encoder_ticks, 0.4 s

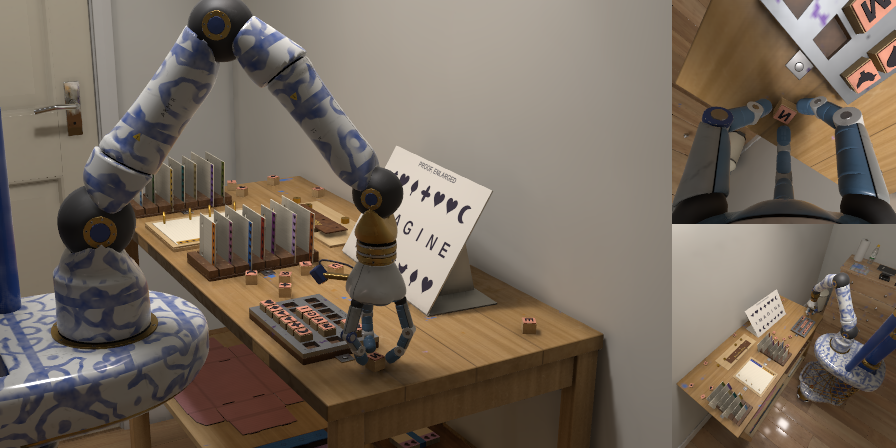R joints 10 29 -24 115 18 40 -60, 416 -206 29, -1 0 -100, 97 24 -1, 34, tips 0 -25 146, 22 12 146, -22 12 147. Torso joints 532. Base. Camera -287 -1390 679, 45 84 -31, 88 -47 0
2165,2382,1776,3357,2253,2497,1371,34,0,-25,146,22,12,146,-22,12,147,532,0,0,2048

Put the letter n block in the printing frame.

2170,2389,1780,3359,2258,2488,1366,21,0,-19,147,17,10,147,-17,9,147,532,0,0,2048
